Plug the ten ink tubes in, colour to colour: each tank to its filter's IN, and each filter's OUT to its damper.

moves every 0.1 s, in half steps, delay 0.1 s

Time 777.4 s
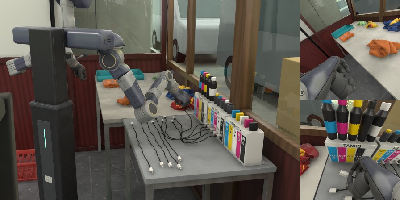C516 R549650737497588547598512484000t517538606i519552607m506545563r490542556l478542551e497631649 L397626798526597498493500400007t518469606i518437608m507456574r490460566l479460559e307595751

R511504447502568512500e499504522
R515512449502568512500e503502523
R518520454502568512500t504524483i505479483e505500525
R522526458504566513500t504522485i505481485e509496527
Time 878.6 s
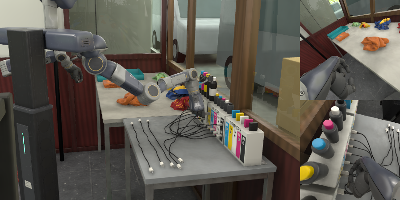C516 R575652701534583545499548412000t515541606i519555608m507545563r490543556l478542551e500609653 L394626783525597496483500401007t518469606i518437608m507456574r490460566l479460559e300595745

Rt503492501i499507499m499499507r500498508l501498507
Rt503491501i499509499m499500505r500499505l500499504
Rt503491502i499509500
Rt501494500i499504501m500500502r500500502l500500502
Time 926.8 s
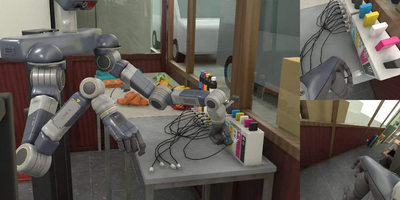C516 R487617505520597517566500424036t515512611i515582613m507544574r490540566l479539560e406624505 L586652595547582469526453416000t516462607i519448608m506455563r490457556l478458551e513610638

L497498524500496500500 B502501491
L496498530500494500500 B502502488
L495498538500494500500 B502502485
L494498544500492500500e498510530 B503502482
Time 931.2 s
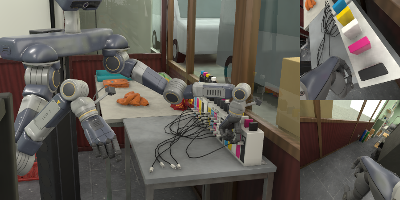C516 R472617494522597513551500414036t515512611i515582613m507544574r490540566l479539560e393624508 L592651596509590458538457418000t515462607i520447609m506456568r490458560l479460555e530600631

L513498508501498496500
L515498508501496492500t504486491i502514490
L515498508
Lt506485491i503515489m500500499
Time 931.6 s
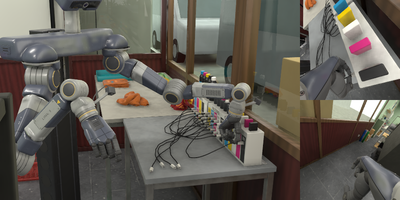C516 R472617494522597513551500414036t515512611i515582613m507544574r490540566l479539560e393624508 L592651596512590458538457418000t513461607i519447609m506456568r490458560l479460555e530601632

hold
Lt506484490i503516488r500500499l500500499
hold
Lt507483489i504517487
L513500508
L515502508501498496500t507482488i504518486m500500499r500500499
L517500510501498494500
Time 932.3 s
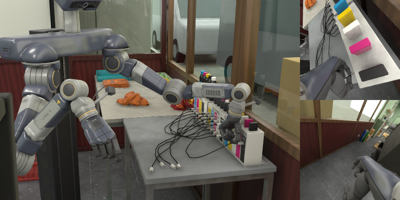C516 R472617494522597513551500414036t515512611i515582613m507544574r490540566l479539560e393624508 L593651596512590458538457418000t513461607i519447609m506456567r490458559l478460554e530601632

L519498511501498492500t507481487i505519485l500499499
L523498511501496492500
L525498511t508480486i505520484m500500499r500499499
L527498512
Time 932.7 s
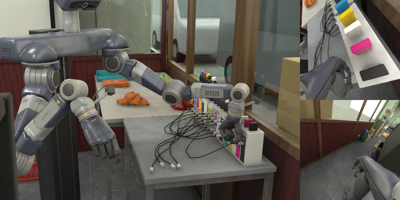C516 R472617494523596513551500414036t515512611i515582613m507544574r490540566l479539560e393624508 L593651596516590459538456419000t512461606i519447609m506456566r490458559l478459553e529602632

L529496512t508479485i505521483
L531496512
L529494510t509479484i505522482m500500499
L527492508
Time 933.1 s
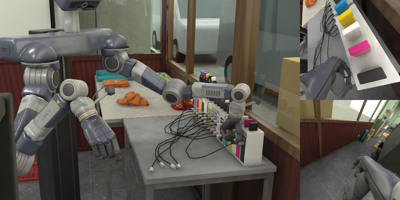C516 R472617494523597513551500414036t515512611i515582613m507544574r490540566l479539560e393624508 L594651597516590459539457419000t511460606i519446609m507456565r490458558l478459553e530601631

Lt510478483i506524480r500500499l501500499
hold
Lt510477482i506525479m500499499
L525492507
L518492502t511476481i507526478r500499499
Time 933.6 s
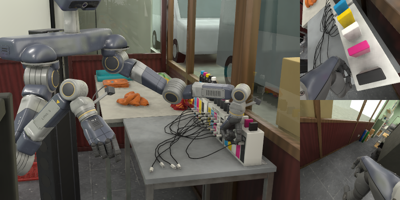C516 R472616494523596513551500414036t515512611i515582613m507544574r490540566l479539560e393623508 L594651597516590459539457419000t511459607i519446610m507456564r490458557l479459552e530600631

L510494497498502498500t511476480i507527477l500499499
L509494495
L507494495498502500500
L510492497500502498500t510478482i506526479
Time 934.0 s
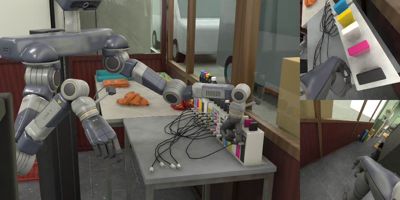C516 R473616494522597513552500414036t515512611i515582613m507544574r490540566l479539560e393624508 L594651597516590459539456419000t511458607i519446609m507455563r490457556l479458551e530601632

L514492498501500496500t509480485i505524482
L520492499499500494500t509483487i505521484l500501501
L526492499t508486490i504519487m500501501r499501501
L530490502t508489492i504517490m500501502r500501502l500501502
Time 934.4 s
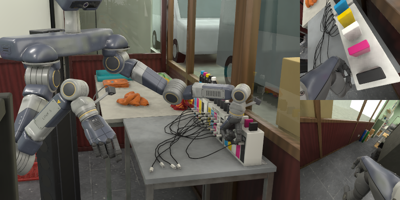C516 R472616494523597513551500414036t515512611i515582613m507544574r490540566l479539560e393624508 L594651597516590460539457419000t511458607i519445609m507455563r490457556l478458551e530601631

L532492500t507492494i503514492m500501503r500501503l501501502
hold
L530494502m500500503r500501502l501501502
hold
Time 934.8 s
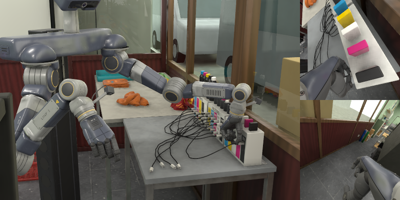C516 R471616494523596513551500414036t515512611i515582613m507544574r490540566l479539560e393624508 L595651596516590459539456419000t514458606i518443610m507456566r490458559l479460553e530599630

Lt505491494i504518489
L526498503
L510498501t505490493i504519488
L496500499
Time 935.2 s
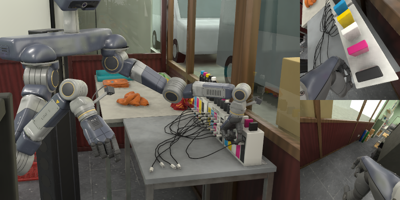C516 R472616494523596513551500414036t515512611i515582613m507544574r490540566l479539560e393624508 L595651596516590459538456419000t514458606i518442611m507456568r490459560l479460555e530599630

L494500497t504494495i503514491m500500501r500500501l500500501
L496500499t503502499i501503496m500501503r500500502l500500502
Lt502508502i499495498m500500505
Lt502509502i499493498m500500505r500500502l500500502
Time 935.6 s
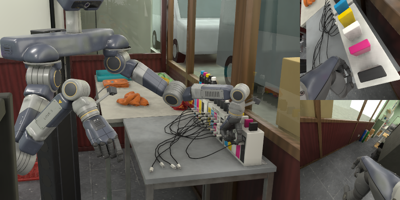C516 R473617494522597513552500414036t515512611i515582613m507544574r490540566l479539560e393624508 L594651596517590459538455419000t516461606i519444609m507457570r490459562l479460556e529603632

Lt502510502i499493499m500500502r500500502l500500502
L498498502t501504500i499497500m500500502
Lt500500499r500500502l500500502
Li500501500
Li500501500
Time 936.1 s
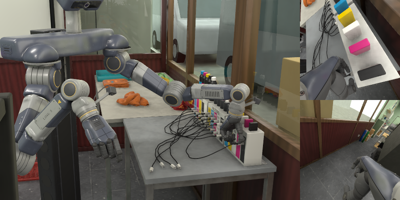C516 R473617494522597513551500414036t515512611i515582613m507544574r490540566l479539560e393624508 L594651596517589459537455419008t518469607i518437608m507457574r490459564l478460559e529603632

L496496501r500501501
L485486506
L474476513500502498500
L458474515503514494500e485532534
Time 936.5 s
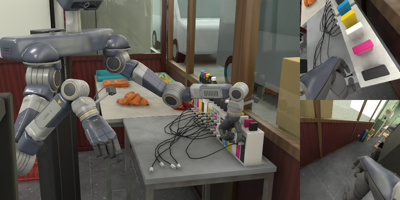C516 R473617494522597513551500414036t515512611i515582613m507544574r490540566l479539560e393624508 L592649597518589459537455419007t518469607i518437608m507457575r490460566l478460559e528604633

L442476515507528491500e476544543
L426484515508536485500e472546559
L418490512508540483500e479530582
L406498510510546483500e482514590
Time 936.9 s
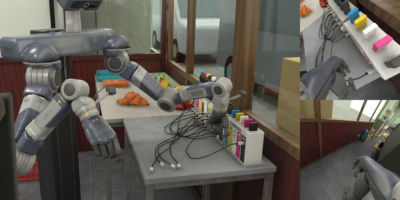C516 R473617494522597513552500414036t515512611i515582613m507544574r490540566l479539560e393624508 L579645600517590460515457411007t518469607i518437608m507457575r490460566l478460559e523614644

L392506510510548483500e475514585
L384514507510550483500e462522572
L384520507510548483500e454528557
L384524505510548483500e451530548
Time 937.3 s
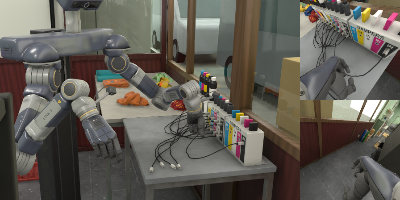C516 R473616494522597513552500414036t515512611i515582613m507544574r490540566l479539560e393624508 L556647602515591461476465409007t518469607i518437608m507457575r490460566l478460559e517618662

L387526503510548483500e454524546
L389532504510548483500e460512547
L391538504511552481500e473496549
L399542503511554479500e497480542
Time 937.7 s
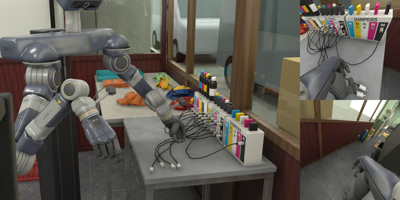C516 R473617494522597513552500414036t515512611i515582613m507544574r490540566l479539560e393624508 L531653603514592462441477422007t518469607i518437608m507457575r490460566l478460559e507623673

L411544505513554479500e520466529
L429544503512550483500e532462514
L451538502510544485500
L471530502507534489500
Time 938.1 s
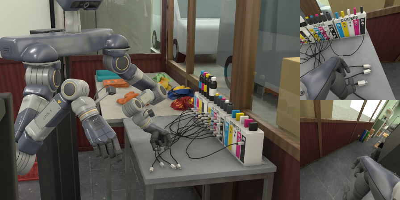C516 R473617494522597513552500414036t515512611i515582613m507544574r490540566l479539560e393624508 L514663603514592464414494450007t518469607i518437608m507457575r490460566l478460559e509617679

L485522504505522493500
L496514503502512496500
L498508502
hold
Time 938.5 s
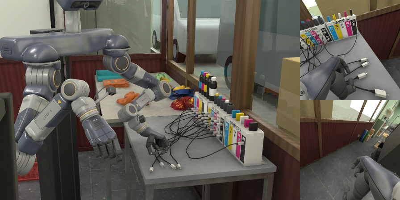C516 R473617494522597513551500414036t515512611i515582613m507544574r490540566l479539560e393624508 L511667603514593465407500463007t518469607i518437608m507457575r490460566l478460559e514612679

hold
hold
L504514484500502500500
L510530471500504500500
L507534477
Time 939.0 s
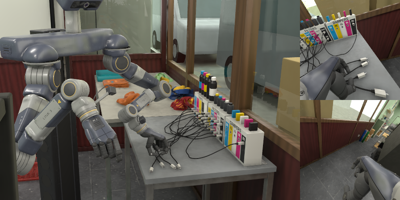C516 R473617494522597513551500414036t515512611i515582613m507544574r490540566l479539560e393624508 L511667603514593465407500463007t518469607i518437608m507457575r490460566l478460559e514613678

L501528490t500496500i501504500
L498522498i501505500
L498516502t500496500
L500510502i500505500
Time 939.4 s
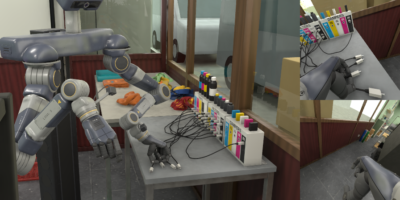C516 R473617494522597513551500414036t515512611i515582613m507544574r490540566l479539560e393624508 L513675599513593465406500465003t518466607i519440608m507457575r490460566l478460559e513616676

Lt500498500i500505500
Li500505500
Lt500502500i500501500
Lt501491495i502510494m500500498r500500499l501500499
